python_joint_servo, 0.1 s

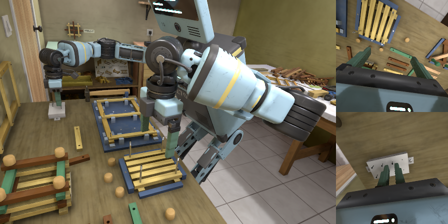R joints 128 38 -97 69 -84 89 -140, 637 -300 56, -1 0 -100, 17 99 0, 15. L joints 145 57 -90 100 105 -106 45, 500 329 209, 0 0 -100, 0 100 0, 110. Torso joints 315. Base. Camera 742 682 505, -54 -71 -45, -82 56 11
right.servo_j([2.242, 0.658, -1.690, 1.199, -1.469, 1.548, -2.438])
right.gripper.move(0.015)
left.servo_j([2.531, 0.995, -1.569, 1.739, 1.834, -1.847, 0.782])
left.gripper.move(0.110)
torso.move(0.315)
base.move(0.000, 0.000, 0.000)

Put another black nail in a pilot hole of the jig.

right.servo_j([2.223, 0.651, -1.692, 1.190, -1.477, 1.530, -2.439])
